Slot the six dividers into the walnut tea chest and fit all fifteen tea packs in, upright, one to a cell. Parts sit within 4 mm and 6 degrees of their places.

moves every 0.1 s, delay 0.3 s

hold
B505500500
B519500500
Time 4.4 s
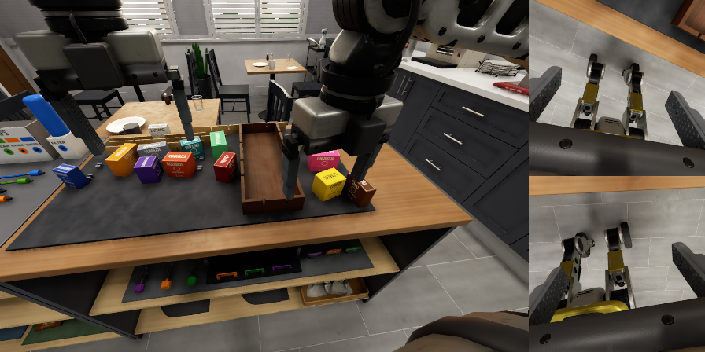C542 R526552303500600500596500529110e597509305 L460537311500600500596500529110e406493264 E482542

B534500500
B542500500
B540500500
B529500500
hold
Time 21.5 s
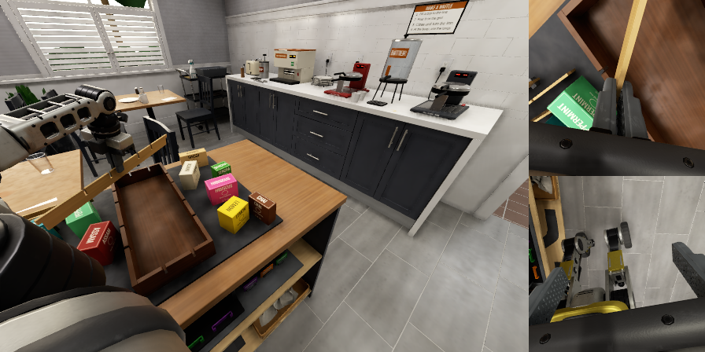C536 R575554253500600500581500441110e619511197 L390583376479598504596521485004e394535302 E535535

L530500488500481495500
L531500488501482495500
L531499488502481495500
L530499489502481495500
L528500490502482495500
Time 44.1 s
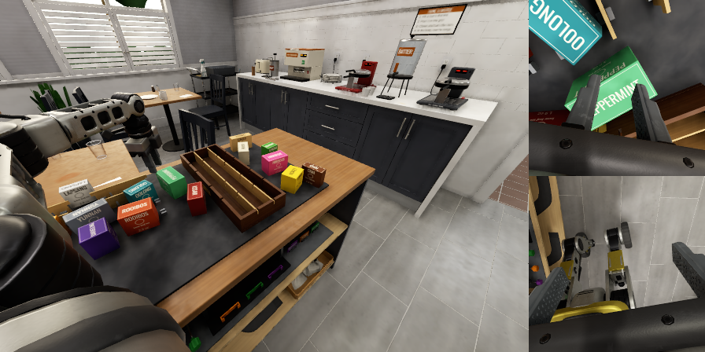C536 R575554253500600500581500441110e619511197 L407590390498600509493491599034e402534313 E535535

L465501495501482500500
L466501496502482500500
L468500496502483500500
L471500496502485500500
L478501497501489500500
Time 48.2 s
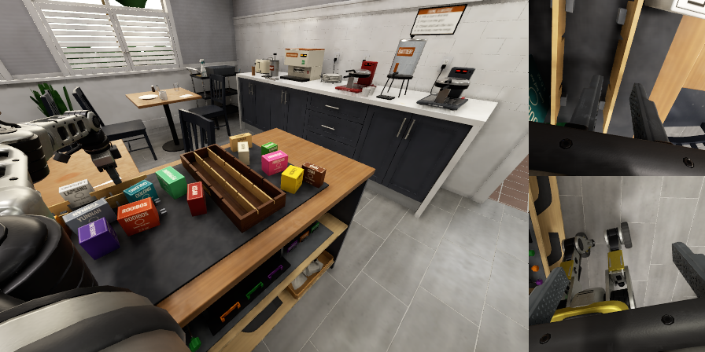C536 R575554253500600500581500441110e619511197 L373602387492599511437486577030e403536314 E535535

hold
hold
L501500500500500500491
hold
L500500500
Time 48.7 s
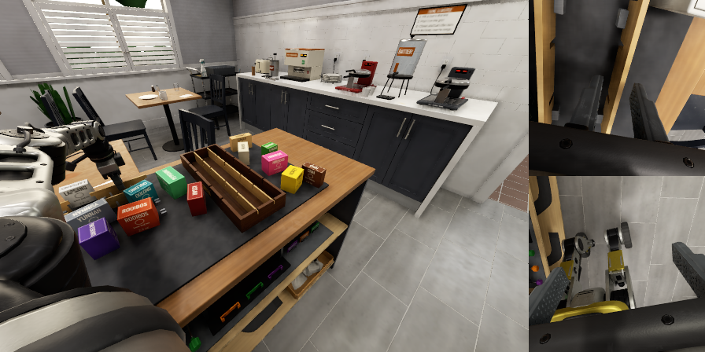C536 R575554253500600500581500441110e619511197 L372607388493599512437486577030e407538318 E535535

L500500500500500500491
L500500500
L500500500500500500495
hold
L500500500500500500497
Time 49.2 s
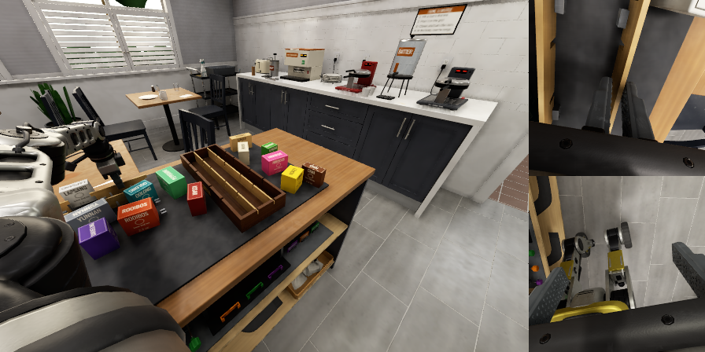C536 R575554253500600500581500441110e619511197 L372607388492599512437486576012e407538318 E535535

hold
hold
L499498501
L499490501
L500481500
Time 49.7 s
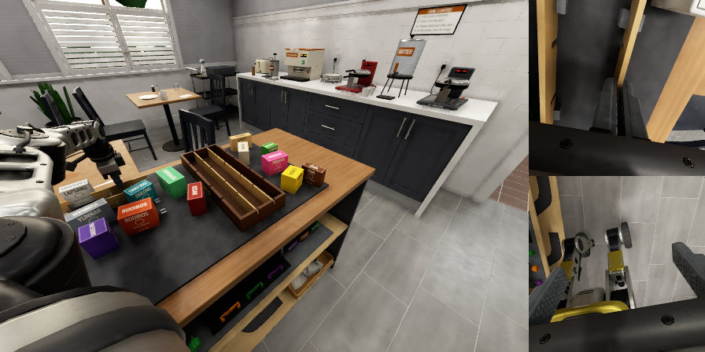C536 R575554253500600500581500441110e619511197 L373607388493599511437487577004e407538318 E535535

L502481495499500499500
L506487490496500497500
L509494487493500494500
L510500486492500493500
L508509490495500496500
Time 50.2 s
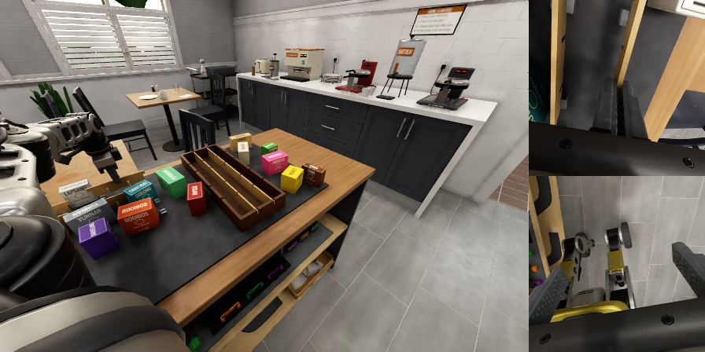C536 R575554253500600500581500441110e619511198 L373601386494599509437489577004e404536316 E535535

L504516494498500499500
L501517497
L500514500
L500508500
L500503500
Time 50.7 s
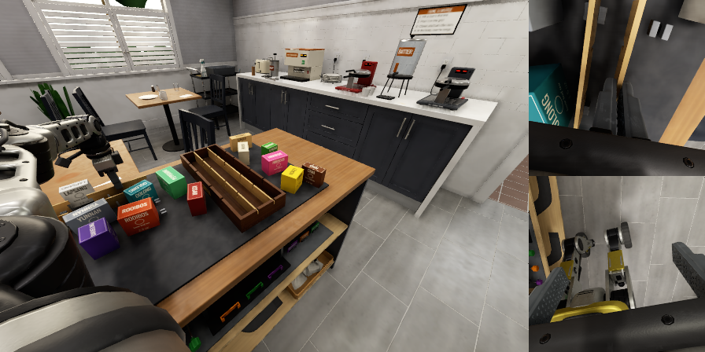C536 R575554253500600500581500441110e619511198 L377605381501600501437500577004e404537315 E535535

hold
hold
L500501500500500500514
hold
hold
hold
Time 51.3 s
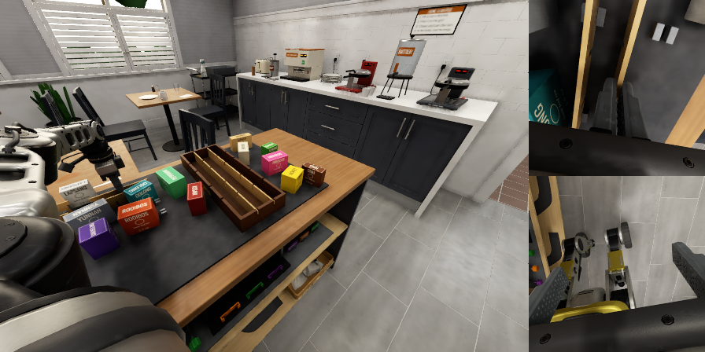C536 R575554253500600500581500441110e619511197 L377608381501600501437500577004e405538316 E535535

L500497500
L500485500
L500471500
L500465500
L499467500500500500505
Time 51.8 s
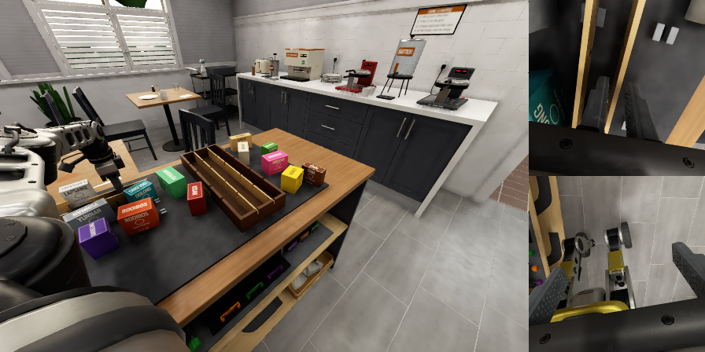C536 R575554253500600500581500441110e619511197 L377607381501600501437500577018e405538316 E535535

L494478501499500501500
L491489500
hold
L498500500
hold
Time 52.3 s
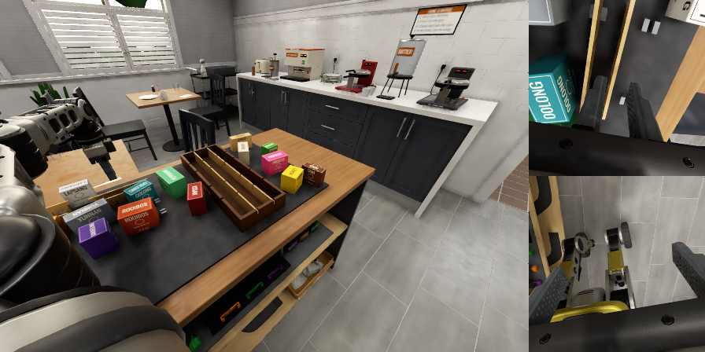C536 R575554253500600500581500441110e619511198 L376592381500600501437500577023e403534314 E535535

hold
L500500500
hold
hold
L505513500
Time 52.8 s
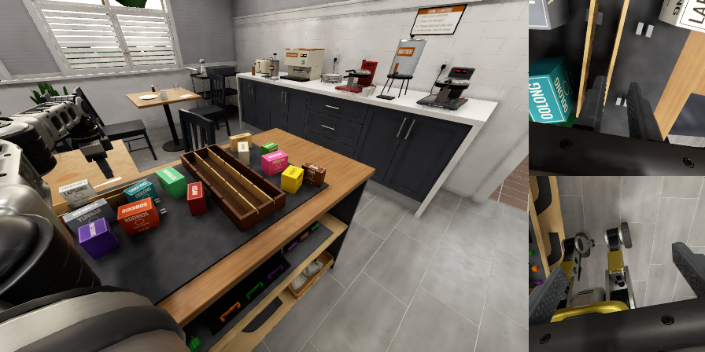C536 R575554253500600500581500441110e619511197 L374591381500600500437500577023e404534315 E535535

L509527500
L506533499
L502531500
L500525500
L500518500
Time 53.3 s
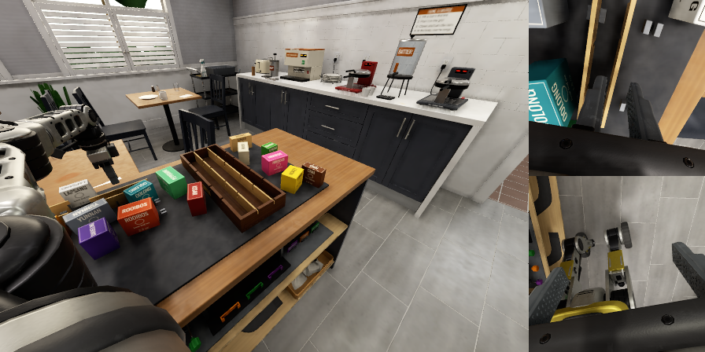C536 R575554253500600500581500441110e619511197 L377599381500600500437500577023e403535314 E535535

L500510500
hold
hold
L499499500500500500491
hold
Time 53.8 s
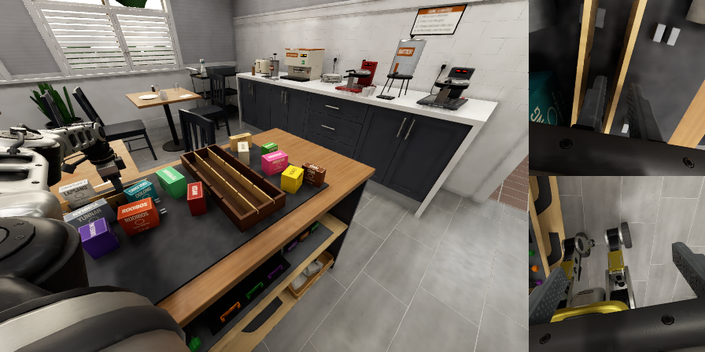C536 R575554253500600500581500441110e619511197 L377609381500600500437500577023e406538317 E535535

L500500500500500500494
hold
L500500500500500500497
hold
hold
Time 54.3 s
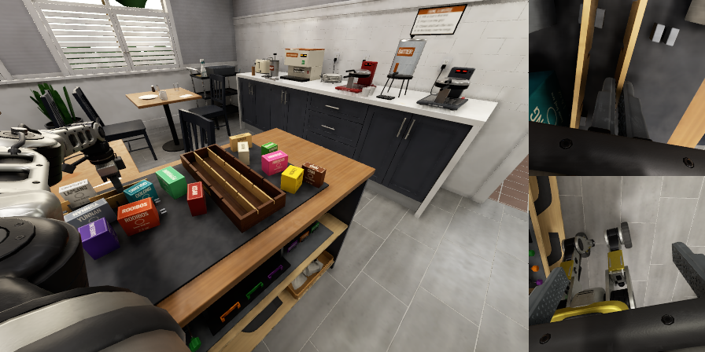C536 R575554253500600500581500441110e619511197 L377609381500600500437500577005e406539317 E535535

hold
L500486500
L500471500
L500458500
L502453500
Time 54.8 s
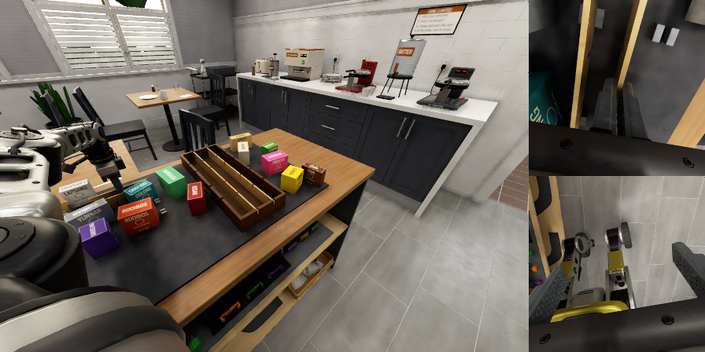C536 R575554253500600500581500441110e619511197 L377608381500600500437500577004e406539317 E535535

L509459501499502500500
L516469502499506500500
L517482502500512500500
L515492502500517500500
L514498502500519500500
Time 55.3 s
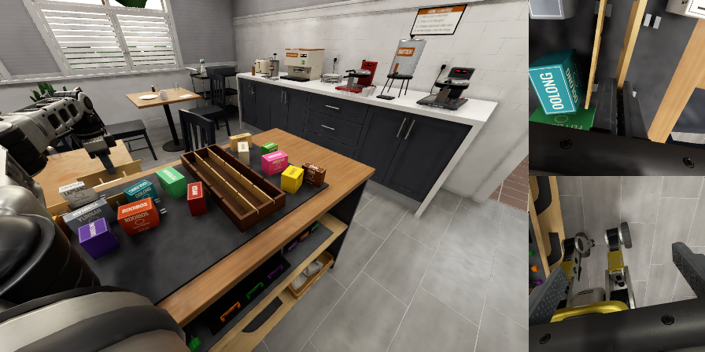C536 R575554253500600500581500441110e619511198 L379587381500600500439500579004e402534313 E535535

L516499502500519500500
L517499502500519500500
L519499502500519500500
L520500502500518500500
L520500503500518500500
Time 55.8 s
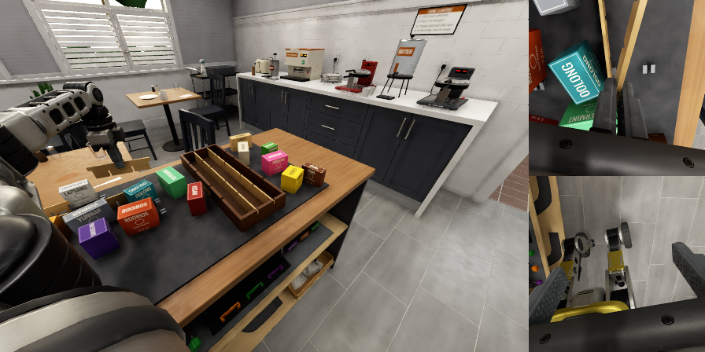C536 R575554253500600500581500441110e619511197 L388583382500600500467500594004e401533311 E535535

L520500503500519500500
L520500503500519500500
L520500502500519500500
L521500502500519500500
L521500503500519500500
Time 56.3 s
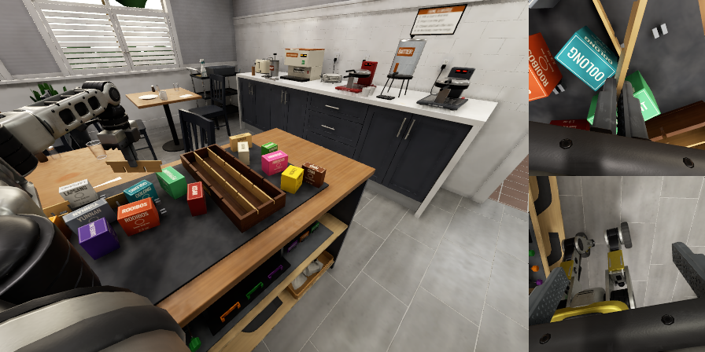C536 R575554253500600500581500441110e619511197 L399583384499600500502500600004e401533311 E535535

L520500503500518499500
L520500503500518500500
L520499503500519500500
L520499502500519500500
L520500502500519500500
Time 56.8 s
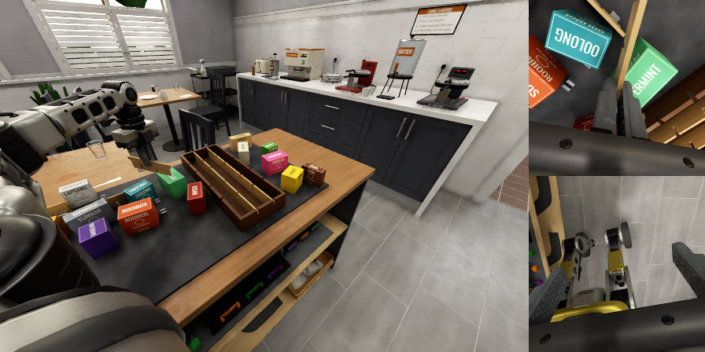C536 R575554253500600500581500441110e619511197 L410583385500600501537500593004e402534313 E535535

L520501502500519500500
L520500503500518500500
L521500503500518500500
L520500503500519500500
Re500500500 L520500503500519500500e506497506
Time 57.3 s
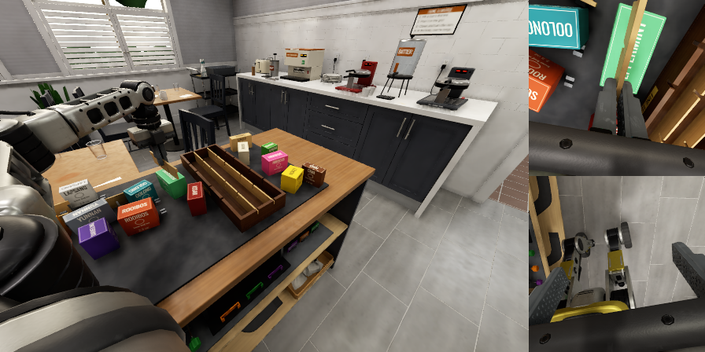C536 R575554253500600500581500441110e619511197 L421583386500600501568500574004e404534315 E535535

L520500502500519500500
L521499502500519500500
L521500502500519500500
L520500503500518500500
L520500503500518500500
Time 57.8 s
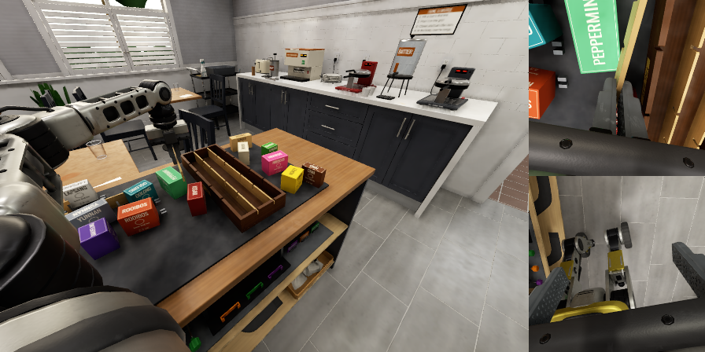C536 R575554253500600500581500441110e619511198 L432583387500600501589500545004e407533318 E535535

L520500503500519500500
L520500503501519500500
L520500502501518500500
L521500502500519500500
L520500503500519500500
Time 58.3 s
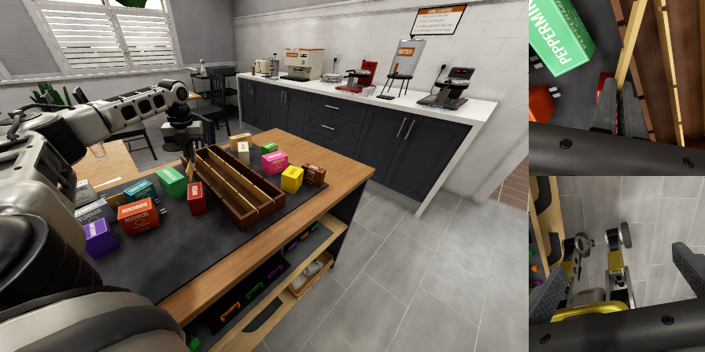C536 R575554253500600500581500441110e619511197 L443583389500600501599500511004e412534322 E535535

L520500503500518500500
L520499503500518499500
L520499502500519500500
Re500500500 L521500502500519500500e511496507
L520501503500519500500
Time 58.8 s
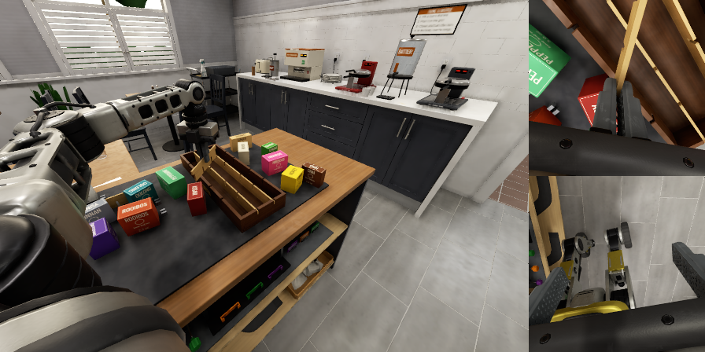C536 R575554253500600500581500441110e619511197 L455583390501600502597500475004e418534326 E535535

L520500503501519500500
L519500502501519500500
L517500502500518500500
L515503502500517500500
L515509502500514500500
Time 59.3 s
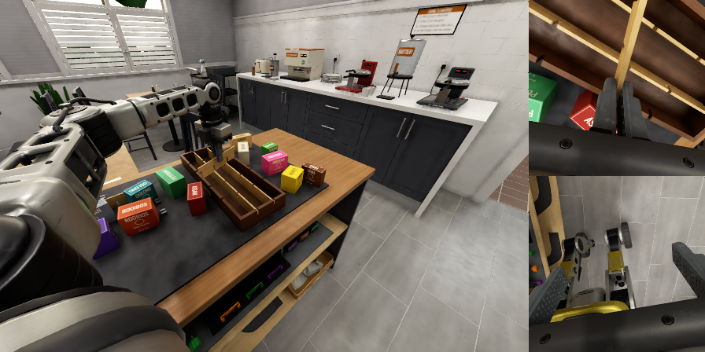C536 R575554253500600500581500441110e619511197 L466583391501600502582500442004e424533330 E535535

L514514501500509500500
L509518501500504500500
L503518501
L500512500
hold
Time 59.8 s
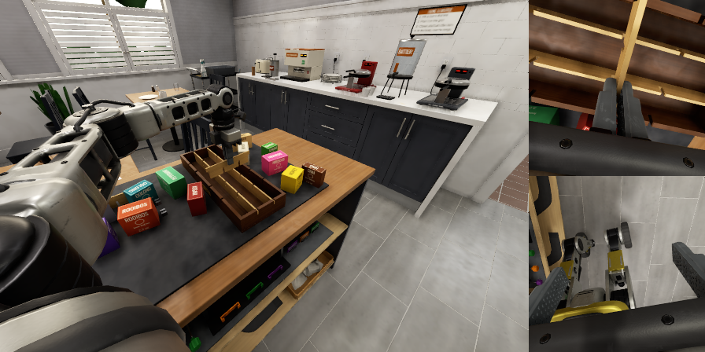C536 R575554253500600500581500441110e619511197 L474587392501600501564500424004e430534333 E535535

hold
hold
L499504500500502500500
L499508500500503500500
L500509500
L500507501
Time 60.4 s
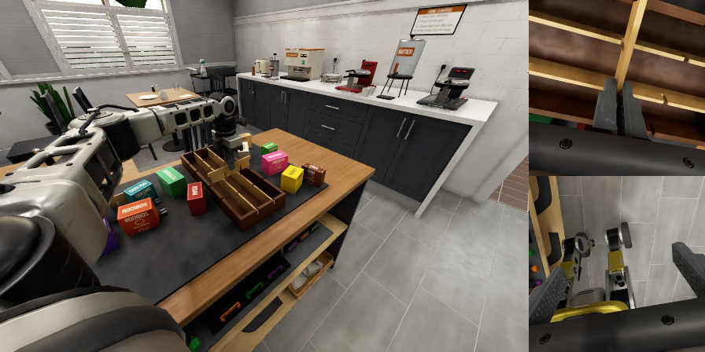C536 R575554253500600500581500441110e619511197 L474591392501600501564500424004e430536333 E535535

L499505501
L499504501
L500503499500500500500
L501504499
L501503500
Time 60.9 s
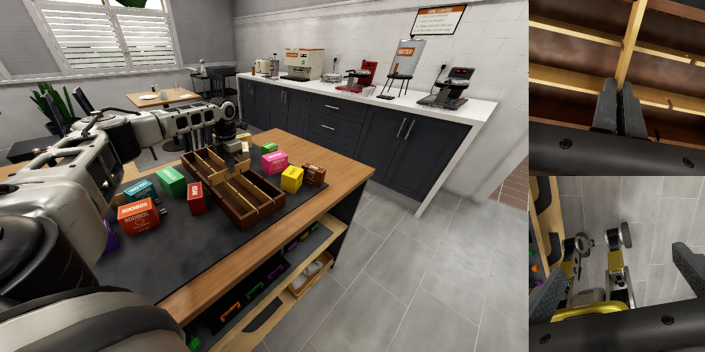C536 R575554253500600500581500441110e619511197 L474595392502600501562500422004e430537333 E535535

L499503500501500499500
L499505500
L500506500501500499500
L500505500
L499504500
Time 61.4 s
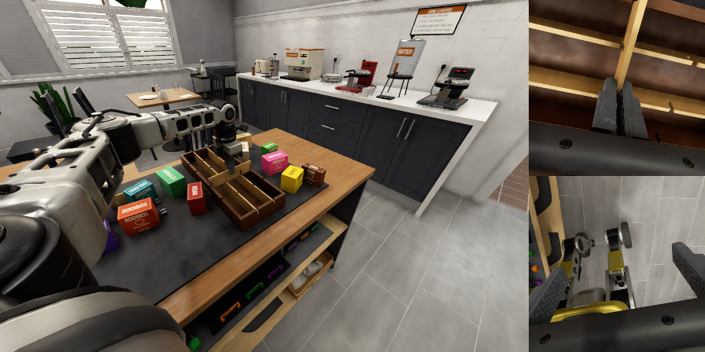C536 R575554253500600500581500441110e619511197 L474597392502600502562500422004e430538333 E535535

L498502499
L497501498
L498501498499500501500
L499502499498500502500
L499503499498500503500
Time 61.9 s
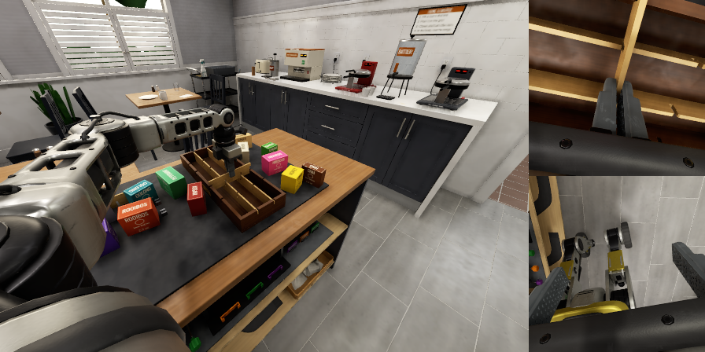C536 R575554253500600500581500441110e619511197 L473599392503600503562500422004e429539332 E535535

L500504499498500502500
L500505500498500502500
L500505500499500501500
L500504501
L500502501
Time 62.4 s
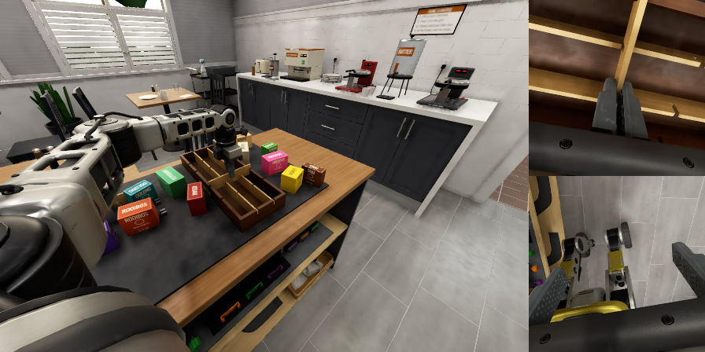C536 R575554253500600500581500441110e619511197 L473600392501600501562500422004e431539333 E535535

L500502500
L500503498
L500503499
L500504500
L500507501
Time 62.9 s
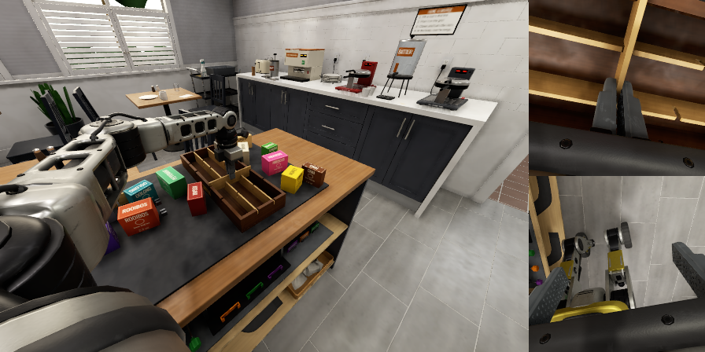C536 R575554253500600500581500441110e619511198 L473602392500600500562500422004e432540333 E535535

L500509501
L500509500
L500507500
hold
hold
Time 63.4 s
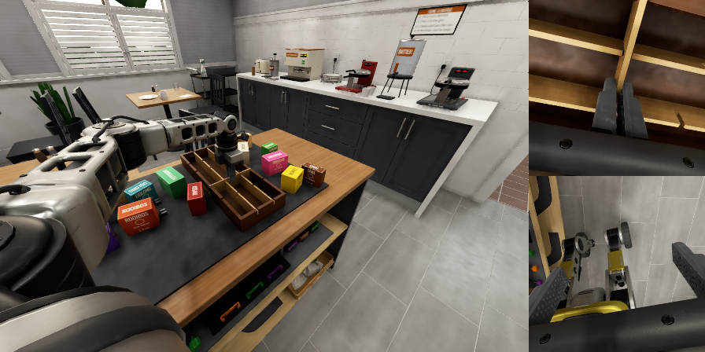C536 R575554253500600500581500441110e619511197 L473605392500600500562500422004e432541333 E535535

L500501500500500500515
hold
hold
hold
L500496500
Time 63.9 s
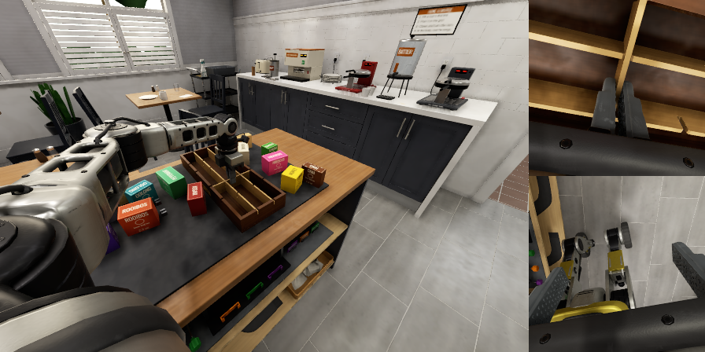C536 R575554253500600500581500441110e619511198 L473607392500600500562500422019e432542333 E535535

L500480500e498488501
L498464500e495485499
L489459495e486487495
L476465490e476488490
L463480485
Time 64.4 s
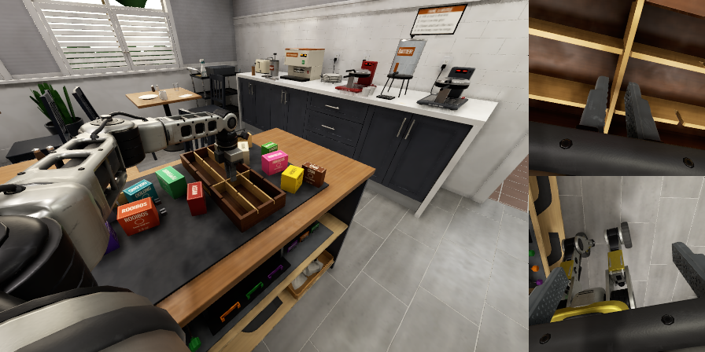C536 R575554253500600500581500441110e619511197 L473601392500600500562500422019e432539333 E535535

L454493480
L450500478
L449501478500499500503
L449501479
L449501479
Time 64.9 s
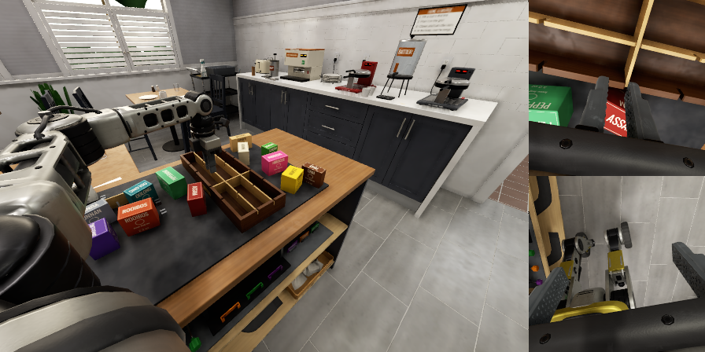C536 R575554253500600500581500441110e619512197 L456589384500600500562500422019e417535326 E535535

L449501479
L449501479e475499468
L450501478e478500468
L450501478e481500468
L449500479e485499470
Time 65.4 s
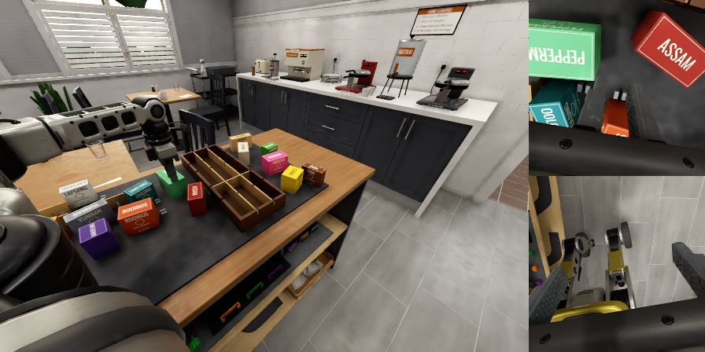C536 R575554253500600500581500441110e619512197 L427590373500600500563500422022e399534309 E535535

L449501479
L449501479
L449501479
L450501478
L450501478e494503481
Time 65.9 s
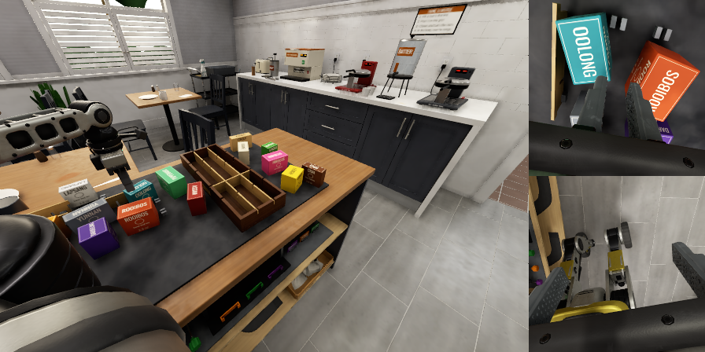C536 R575554253500600500581500441110e619511197 L399590362500600500563500422022e389533292 E535535

L449501479500499500500
L449501479
L449501478
L450500479
L453500481
